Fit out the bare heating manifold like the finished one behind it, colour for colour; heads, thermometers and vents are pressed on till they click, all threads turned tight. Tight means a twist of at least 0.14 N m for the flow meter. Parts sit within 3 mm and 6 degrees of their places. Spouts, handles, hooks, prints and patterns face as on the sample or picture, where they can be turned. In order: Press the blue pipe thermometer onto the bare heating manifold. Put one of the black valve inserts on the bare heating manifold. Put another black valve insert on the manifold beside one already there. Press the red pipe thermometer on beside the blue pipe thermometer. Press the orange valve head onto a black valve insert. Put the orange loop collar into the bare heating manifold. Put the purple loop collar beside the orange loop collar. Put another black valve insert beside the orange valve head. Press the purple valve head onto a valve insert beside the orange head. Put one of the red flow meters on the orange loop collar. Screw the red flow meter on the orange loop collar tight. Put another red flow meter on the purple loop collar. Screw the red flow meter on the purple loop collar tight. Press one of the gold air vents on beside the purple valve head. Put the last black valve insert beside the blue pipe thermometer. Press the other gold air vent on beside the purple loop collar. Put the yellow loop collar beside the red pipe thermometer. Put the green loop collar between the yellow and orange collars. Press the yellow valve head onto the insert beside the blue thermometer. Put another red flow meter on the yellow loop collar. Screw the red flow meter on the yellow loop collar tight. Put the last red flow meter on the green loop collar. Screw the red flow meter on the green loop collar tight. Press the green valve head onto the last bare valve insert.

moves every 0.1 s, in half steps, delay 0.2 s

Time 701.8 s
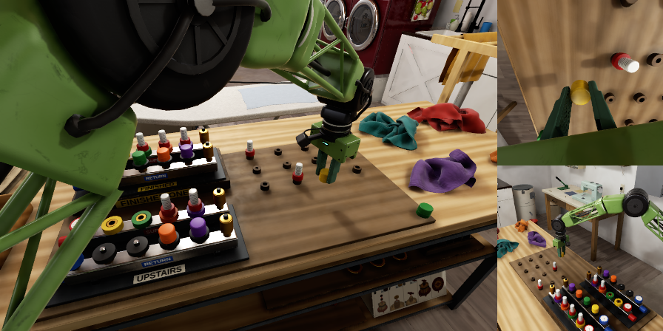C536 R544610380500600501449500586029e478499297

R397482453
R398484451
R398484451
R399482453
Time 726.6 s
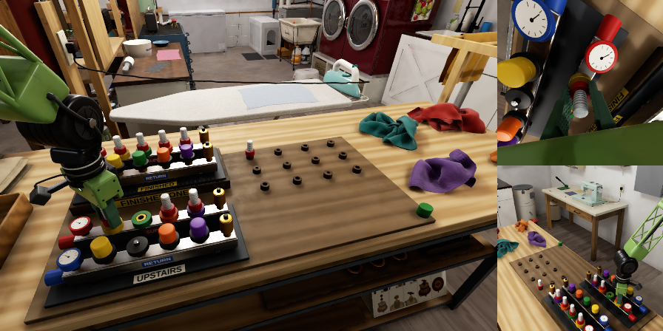C536 R425611346501600501421500561029e411458274

R503498501500578500500
R503498501500578500500
R503498501500580500500
R504498500500582500500
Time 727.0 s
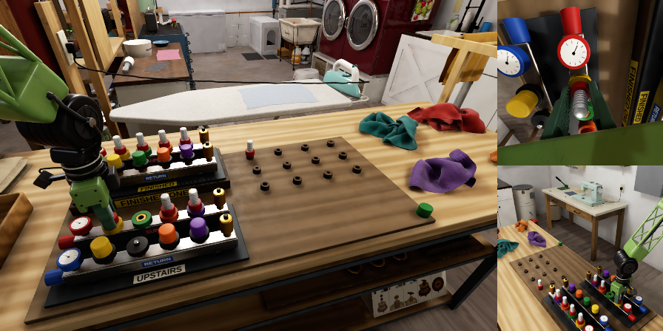C536 R425612346501600501468500595029e411458275

R504498498500582500500
R504498498500582500500
R502498499500584500500
R502498499500584500500
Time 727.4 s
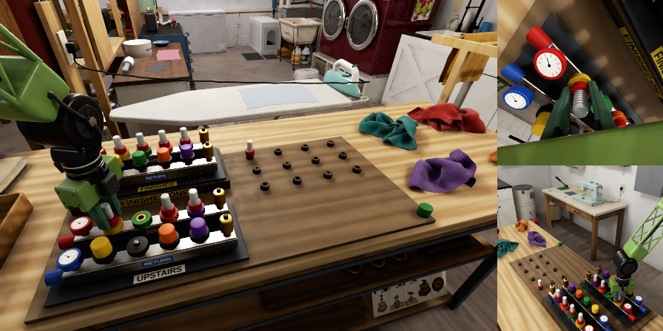C536 R425612346501600500528499596029e411458275

R502498499498582501500
R504498498498582501500
R502498499500582500500
R502498499500582500500
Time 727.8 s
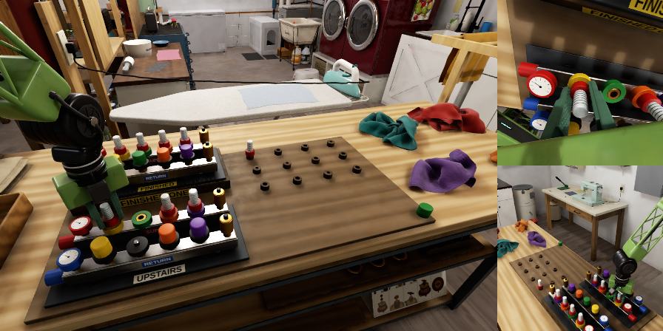C536 R425612346501600499579500561029e411459275

R502498499498570501510
R502498499500538500500
hold
R499500498
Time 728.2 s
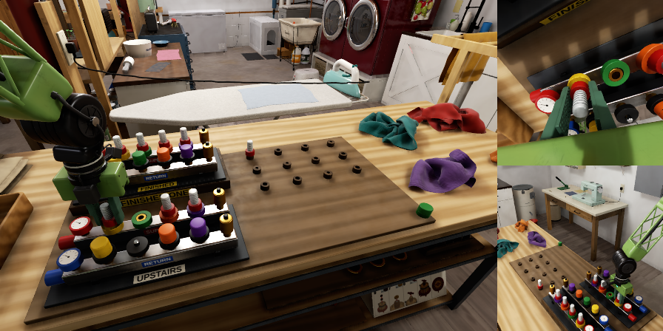C536 R425612346500600499600500508030e411459275

R500500500498486501500
R500500500498456501500
R500500500500430500500
R500500500500418500500
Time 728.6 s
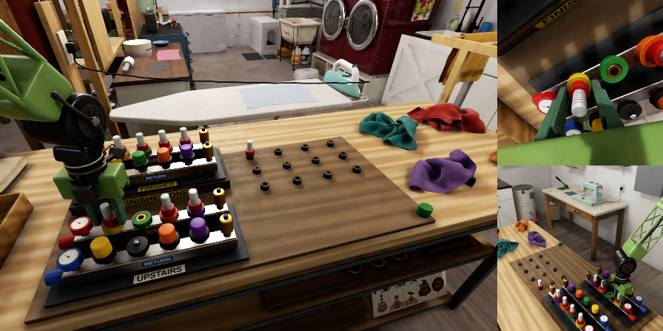C536 R426611346500600499600500507039e411459275

R500500500500416500500
R501502502500418500500
R500500500500418500500
R500500500500418500500
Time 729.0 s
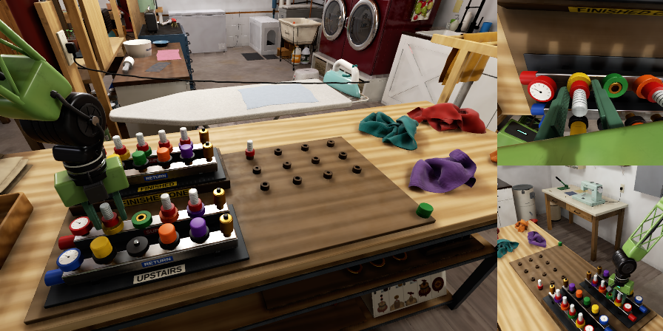C536 R426612346501600499580500560039e411459275

R500500500500418500500
R500500500501418502500
R500500500501418502500
R502498499500418500500
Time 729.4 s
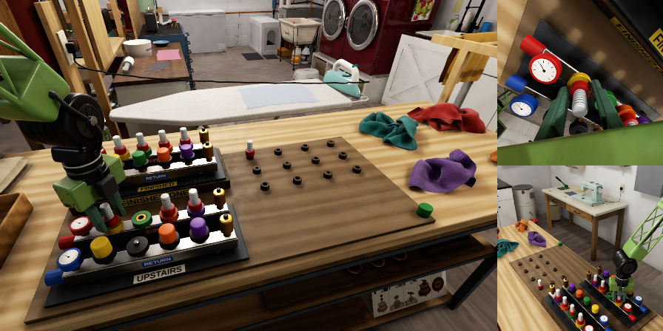C536 R426612346502600500531500595039e411458275

R500500500500420500500
R500500500500422500500
R501500502500422500500
R500500500500420500500
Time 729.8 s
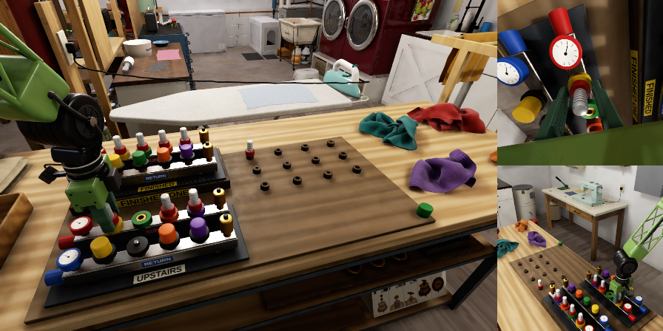C536 R426611346501600501471500596039e411458275

R500500500500420500500
R498500501500420500500
R498500501500420500500
R500500500500422500500
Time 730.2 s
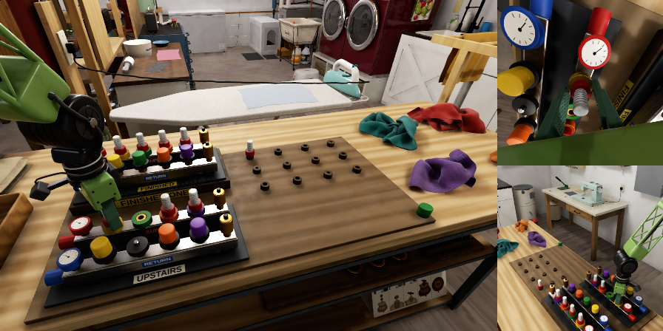C536 R426611346501600501418500557039e411458274

R500500500500422500500
R500500500500420500500
R500500500500420500500
R499500498500422500500
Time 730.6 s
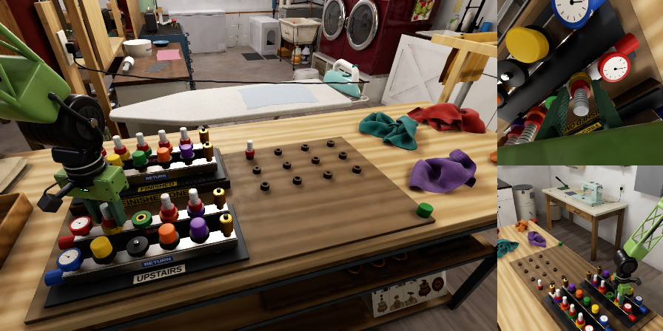C536 R426611346500600502400500509039e411458274

R499500498500422500500
R500500500500420500500
R500500500500420500500
R500502500500420500500
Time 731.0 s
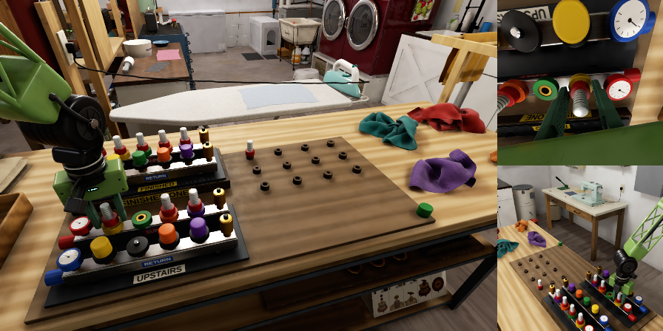C536 R425611346499600502413500451039e411458274

R500500500500420500500
R500500500500420500500
R500500500500424500500
R500500500500452500500
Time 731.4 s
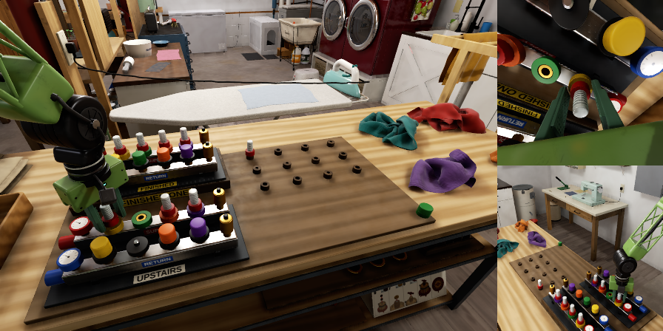C536 R425612346499600501456500410039e412458275

hold
R500498500500498500500
hold
R500500500500500500480
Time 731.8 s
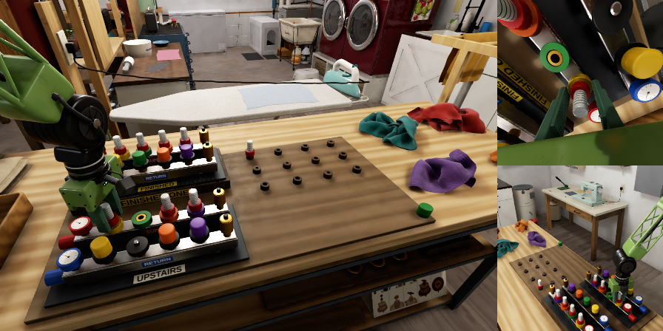C536 R425612346499600500491500400039e412458275

hold
hold
hold
hold
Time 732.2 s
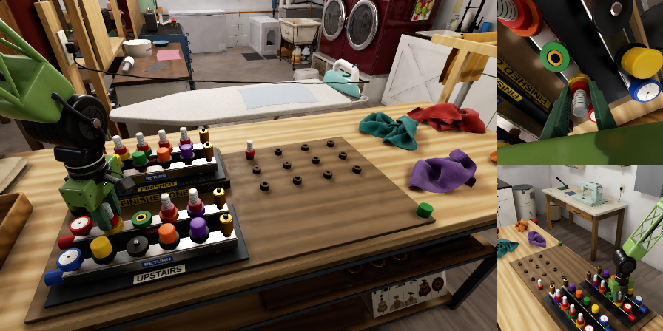C536 R425611346499600500491500400030e412458275

hold
R500500500500506500500
R500500500500534500500
R500500500500564500500
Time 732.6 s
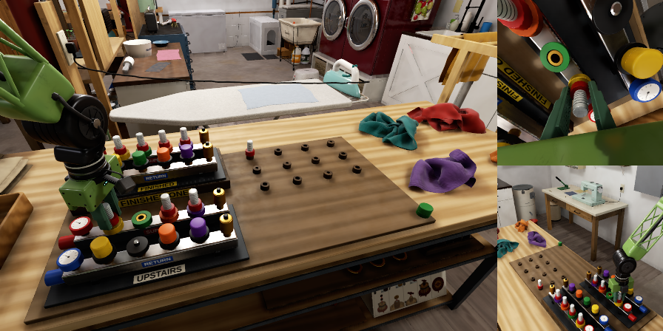C536 R425612346499600500490500400029e412458275

R500500500500580500500
R501500502500582500500
R501500502500580500500
R501500502500578500500
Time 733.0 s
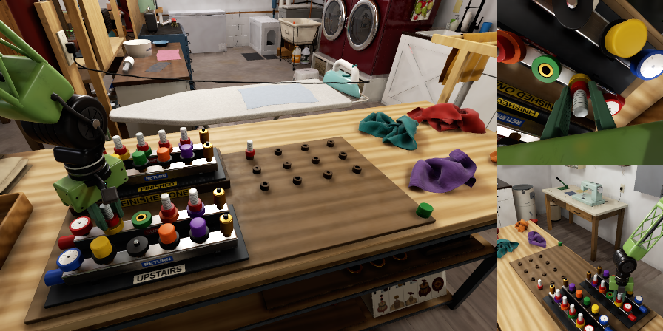C536 R425612346499600501446500416029e412458275

R501500502500578500500
R501500502500580500500
R501500502500580500500
R501500502500580500500
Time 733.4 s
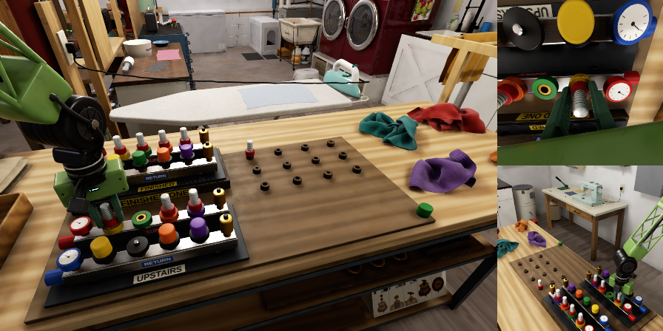C536 R425612346499600501408500461029e412458274

R501500502500580500500
R501500502499578498500
R503500501499578498500
R503500501500580500500
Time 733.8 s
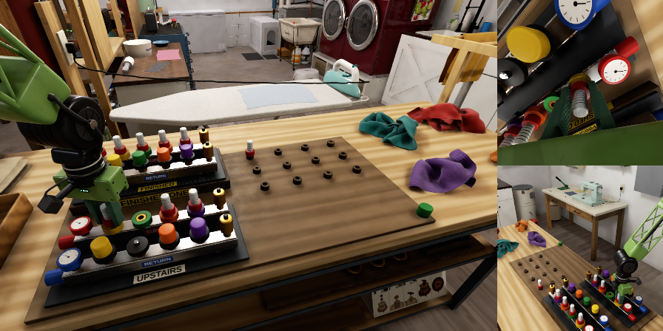C536 R425612346500600502404500526029e411458274

R503500501500580500500
R503500501499580498500
R503500501499578498500
R503500501500578500500
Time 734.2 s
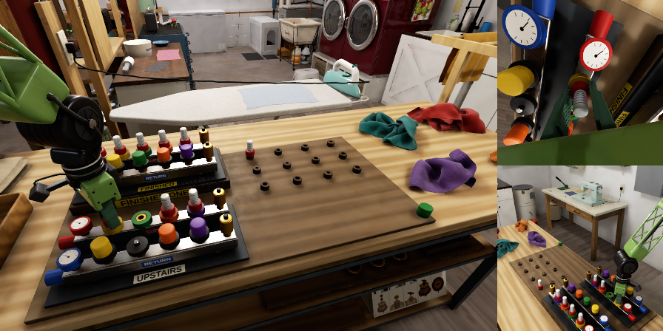C536 R425612346501600501430500571029e411458274

R503500501500580500500
R503500501499580498500
R503500501500580500500
R504500500500582500500
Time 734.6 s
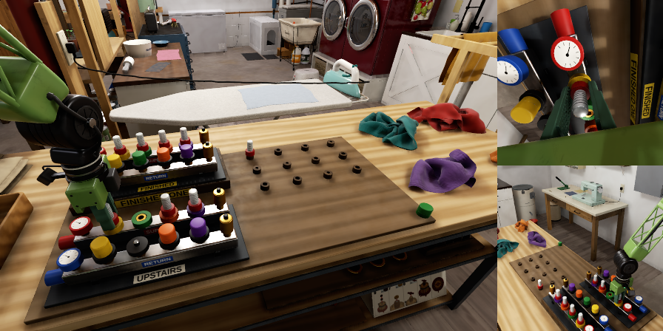C536 R425612346501600501489499599029e411458275

R504500498497582499500
R504500498498582501500
R502500499500582500500
R502500499498582501500
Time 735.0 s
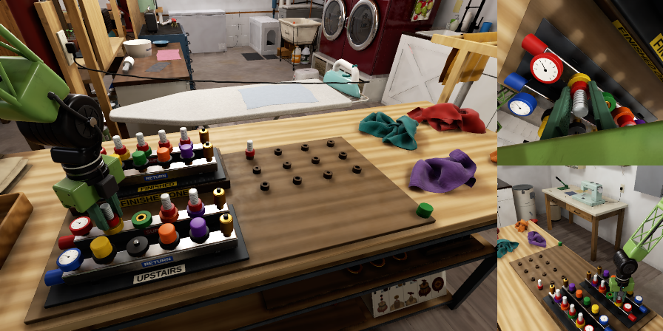C536 R425612346501600500541499591029e411458275

R502500499498582501500
R504500498498582501500
R502500499498584501500
R501500497498582501510
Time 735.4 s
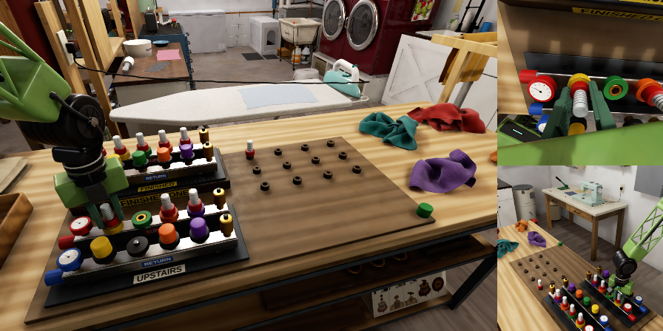C536 R425612346501600499586500550029e411459275

R501500497498558501500
hold
R500500500500504500500
hold
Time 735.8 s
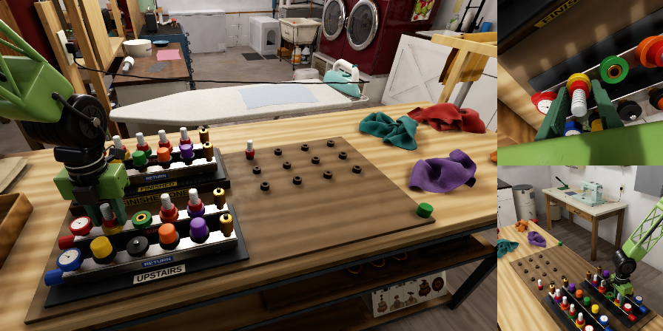C536 R426612346500600499600500503039e411459275

R500498500500476500500
R500500500500442500500
R500500500500422500500
R500500500500418500500
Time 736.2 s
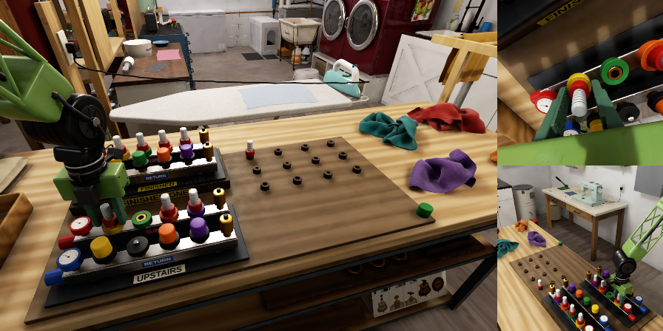C536 R426612346500600499599500516039e411459275

R501500502500418500500
R500500500500418500500
R500500500500418500500
R500500500500418500500
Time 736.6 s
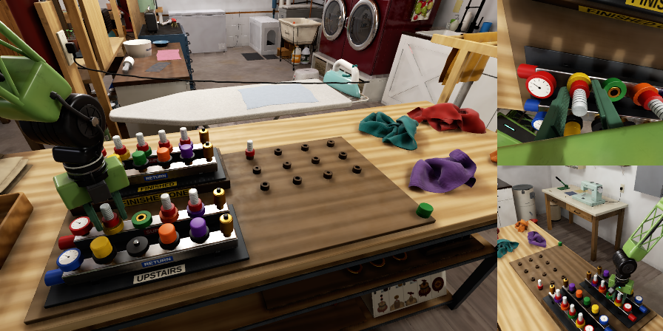C536 R426612346501600499572500570039e411459275

R501500502500418500500
R501500502500418500500
R500500500500418500500
R500500500500418500500
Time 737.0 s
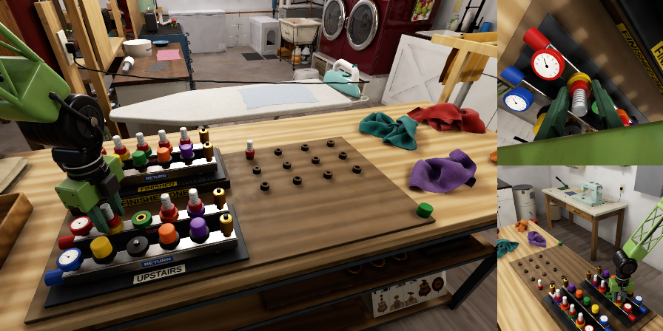C536 R426612346502600500518500598039e411458275

R500500500500420500500
R500500500500420500500
R500500500500420500500
R500500500498422501500
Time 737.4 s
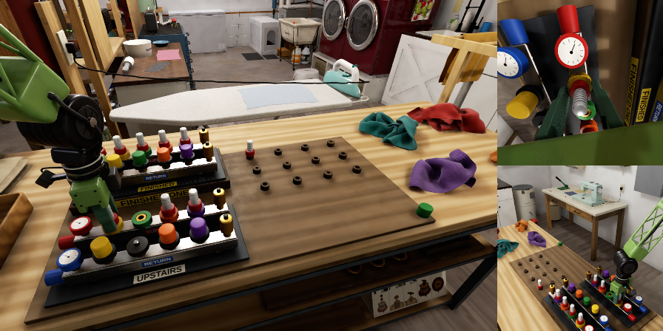C536 R426612346502600501458500591039e411458275

R500500500498422501500
R500500500500420500500
R500500500500420500500
R498500501500422500500
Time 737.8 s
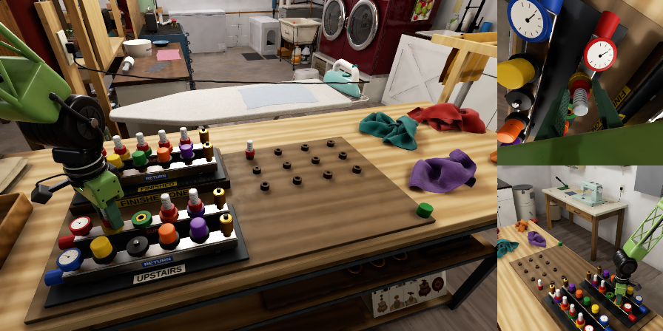C536 R426612346501600501415500552039e411458275

R498502501500422500500
R499500498500420500500
R500500500500420500500
R500500500500420500500
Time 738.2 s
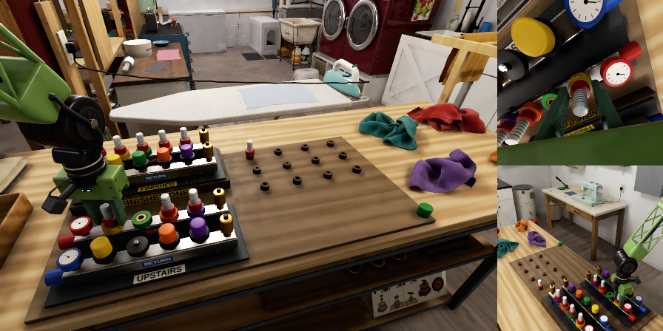C536 R425612346500600502400500495039e411458275

R500500500500422500500
R500500500500422500500
R500500500500420500500
R499500498500420500500
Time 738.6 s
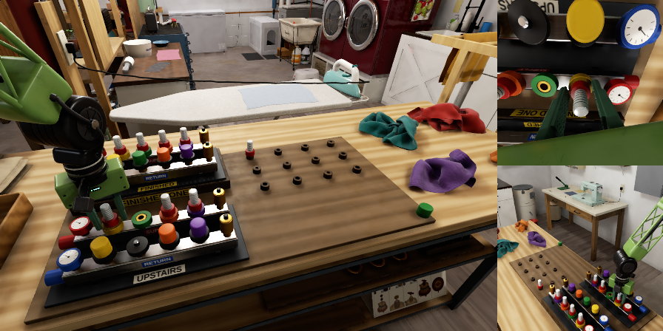C536 R425612346499600501420500440039e412458275

R500500500498420501500
R500500500498418501500
R500500500500434500500
R500498500500466500500
